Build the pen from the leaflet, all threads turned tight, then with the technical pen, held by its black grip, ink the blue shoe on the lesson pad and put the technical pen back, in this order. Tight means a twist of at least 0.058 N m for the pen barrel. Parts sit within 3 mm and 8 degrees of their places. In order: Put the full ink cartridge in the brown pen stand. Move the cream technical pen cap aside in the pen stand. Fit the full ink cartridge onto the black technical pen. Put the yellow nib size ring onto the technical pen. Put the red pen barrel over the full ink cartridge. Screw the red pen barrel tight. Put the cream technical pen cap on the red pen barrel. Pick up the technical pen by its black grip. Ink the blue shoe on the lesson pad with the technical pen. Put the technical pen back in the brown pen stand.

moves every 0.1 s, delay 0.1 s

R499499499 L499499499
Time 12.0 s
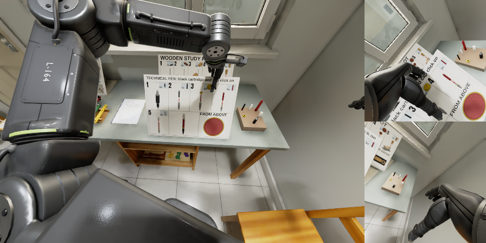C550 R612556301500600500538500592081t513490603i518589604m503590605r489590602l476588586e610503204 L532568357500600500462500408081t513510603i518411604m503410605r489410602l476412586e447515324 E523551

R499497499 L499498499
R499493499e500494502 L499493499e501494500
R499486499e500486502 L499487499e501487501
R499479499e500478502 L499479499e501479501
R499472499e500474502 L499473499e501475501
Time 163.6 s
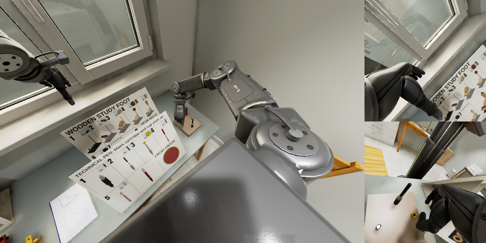C555 R501658359507600499493500400013t514522590i515557592m505537562r492534556l482533550e537571341 L409566324500600500560500420081t513510603i518411604m503410605r489410602l476412586e394513235 E464555

R499529499
R500519499e482517493
R500513499
hold
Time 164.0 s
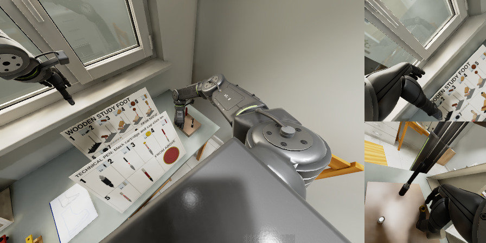C555 R500668359507600499494500400013t514522590i515557592m505537562r492534556l482533550e531578339 L409566324500600500560500420081t513510603i518411604m503410605r489410602l476412586e394513235 E464555

hold
Ri499500500
hold
R500500499t500499500
Rt501502501i500498501
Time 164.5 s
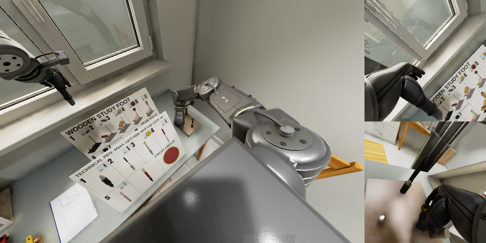C555 R500669359507600500494500400012t514522590i514557591m505537562r492534556l482533550e531578338 L409566324500600500560500420081t513510603i518411604m503410605r489410602l476412586e394514235 E464555

Rt500505501i500496501
hold
Rt500504500i500495500
Ri501495500
Ri500495500
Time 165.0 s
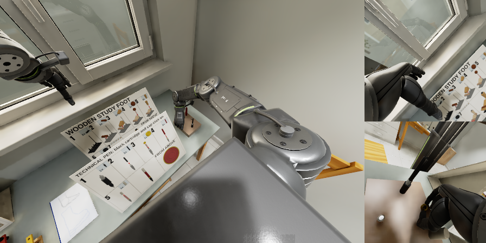C555 R500669359507600500494500400007t514526591i515553592m505537562r492534556l482533550e531578339 L409566324500600500560500420081t513510603i518411604m503410605r489410602l476412586e394514235 E464555

Rt500502500i500495500
Rt500503500i500495500
Rt500499499i500499499
Rt501502498i501497498m500500499r500500498l500500499
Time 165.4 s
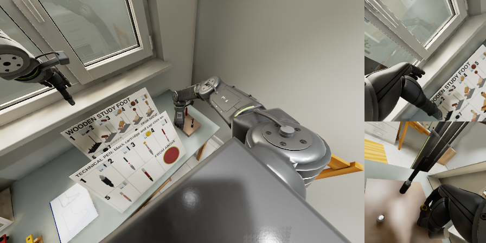C555 R500669359507600500494500400005t514526591i515550592m505537562r492534556l482533550e531578339 L409566324500600500560500420081t513510603i518411604m503410605r489410602l476412586e394514235 E464555

Rm500500497l500500498
Rr500500497
Rt500502500m500500497l500500498
Rm500500497r500500498l500500498
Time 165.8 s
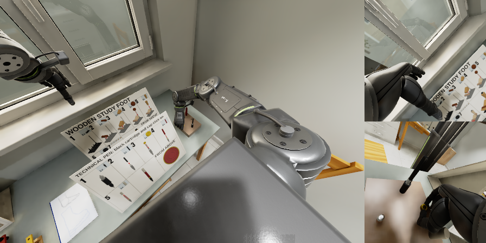C555 R500669359507600500494500400004t515527590i516550591m505537559r492534553l482533548e531578338 L409566324500600500560500420081t513510603i518411604m503410605r489410602l476412586e394514235 E464555

Rr500500498
Rm500500498r500500498l500501498
R501499499
R501496499
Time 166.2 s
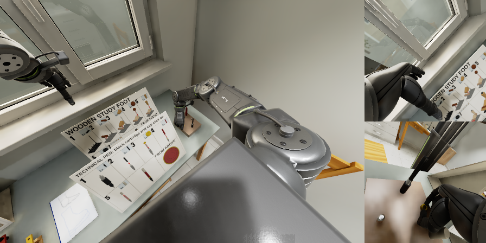C555 R500669359507600500494500400004t515527590i516550591m505537556r492534551l482534546e531578338 L409566324500600500560500420081t513510603i518411604m503410605r489410602l476412586e394514235 E464555

R501492499i500497499r500501499
R501489499i500497500
R501485498i500498500m500500501
R500475498
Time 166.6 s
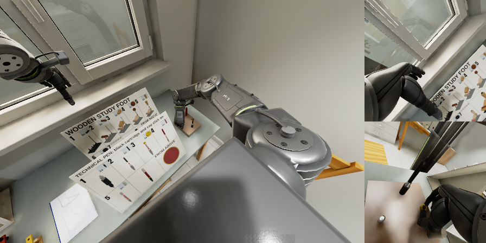C555 R500666359507600500494501400004t515527590i515550592m505537556r492534550l482534545e533575340 L409566324500600500560500420081t513510603i518411604m503410605r489410602l476412586e394513235 E464555

R500464498t500503499i500497499r500500501
R500455498e517467510
R502451498
R508453498
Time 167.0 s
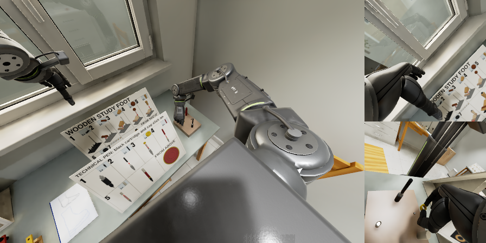C555 R500653359507600501494501400004t515527590i515549592m505537557r492534551l482534545e540565343 L409566324500600500560500420081t513510603i518411604m503410605r489410602l476412586e394514235 E464555

R515460497
R525475496i501496498
R532489496t500503499r499500499
R534498496m500500499
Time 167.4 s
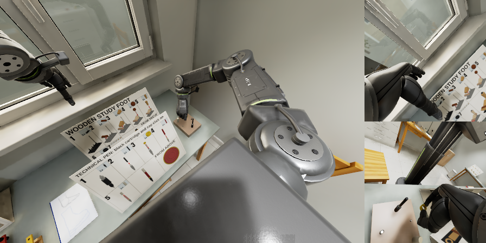C555 R507643358507600501494501400004t515527590i515549592m505537557r492534551l482534545e551558344 L409566324500600500560500420081t513510603i518411604m503410605r489410602l476412586e394514235 E464555

R530501496i500497499e519496497
R519500497m500500501
Rm500500501
R502499498r500500501
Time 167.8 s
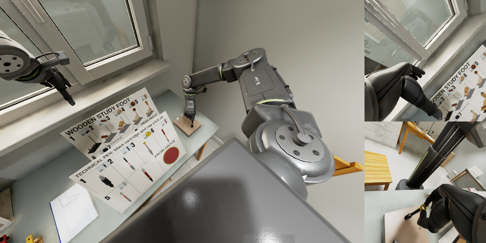C555 R515643357506600500494501400004t514527590i515549592m505537557r491534550l482534545e556556343 L409566324500600500560500420081t513510603i518411604m503410605r489410602l476412586e394514235 E464555

hold
hold
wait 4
R498503497501500499500
R496507495503500499500
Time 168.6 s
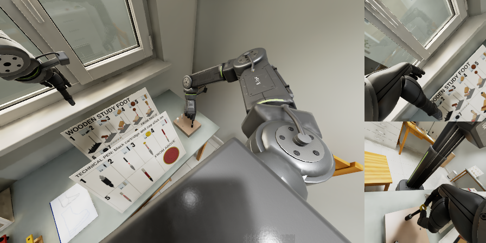C555 R515643357507600500494501400004t514527590i515549592m506537557r491534551l482534545e556556343 L409566324500600500560500420081t513510603i518411604m503410605r489410602l476412586e394514235 E464555

R496510495
R498511496502500499500
R500512498
R500513499
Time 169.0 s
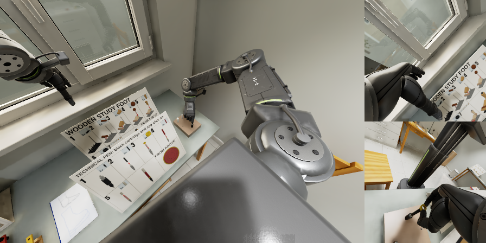C555 R514647356508600503494503400004t514527590i515549592m506537557r491534551l482534545e555558343 L409566324500600500560500420081t513510603i518411604m503410605r489410602l476412586e394514235 E464555

R500518499
R500521500
R500522499
R500520499
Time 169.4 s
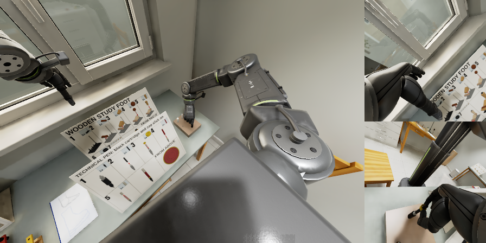C555 R514653357509600502494503400004t514527590i515549592m506537557r491534551l482534545e552563343 L409566324500600500560500420081t513510603i518411604m503410605r489410602l476412586e394514235 E464555

R500516499
R500513499
R501511499e491506500
R501509499
